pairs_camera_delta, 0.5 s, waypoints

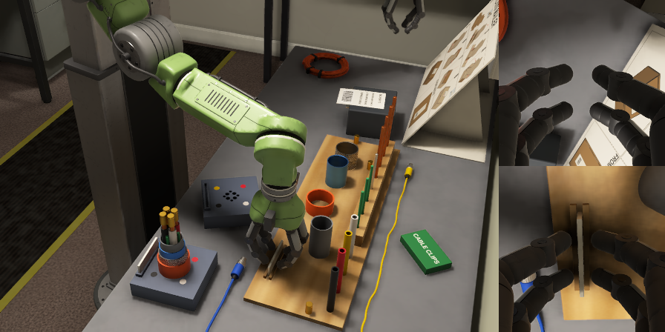R 50 162 1091, 0 79 61, 93 22 -29, 15, tips 18 -16 147, 18 16 147, -18 16 147, -18 -16 147. L 411 -382 1598, 0 80 60, 100 -2 2, 15, tips 18 16 147, 18 -15 147, -18 -15 147, -18 15 147. Base. Camera 1626, 0 -79 -61

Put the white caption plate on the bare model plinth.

R: position x=+0 y=+0 z=+0 grip=-13 thumb thumb_x=+0 thumb_y=+7 thumb_z=+0 index index_x=+0 index_y=-7 index_z=+0 middle middle_x=+0 middle_y=-7 middle_z=+0 ring ring_x=+0 ring_y=+7 ring_z=+0 | L: position x=+0 y=+0 z=+0 grip=+1 thumb thumb_x=+0 thumb_y=+1 thumb_z=-1 index index_x=+0 index_y=+0 index_z=+0 middle middle_x=+0 middle_y=+0 middle_z=+0 ring ring_x=+0 ring_y=+0 ring_z=+0 | base forward=+0 left=+0 turn_left=+0.0
